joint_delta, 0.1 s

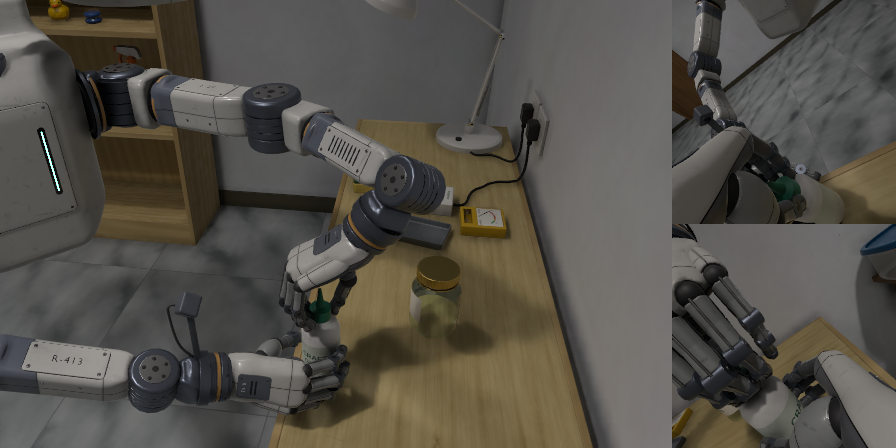R joints 63 0 -91 54 -7 11 151, 488 251 74, -29 91 -29, 95 31 1, 45, tips 16 15 125, 21 75 125, 4 76 125, -13 75 121, -28 72 109. L joints 93 32 -93 33 124 -112 -120, 483 253 138, 0 1 -100, 62 79 0, 16, tips 21 -30 124, 22 -62 125, 3 -61 125, -12 -56 122, -28 -58 110. Torso joints 413. Camera 951 -73 642, -67 50 -55, 60 80 0

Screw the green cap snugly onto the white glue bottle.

R503499496494502508504485t502533492i499484497m500491498r501496499l500501500 L500485498479491484471485t491474490i498516494m501509496r500500500l500500500
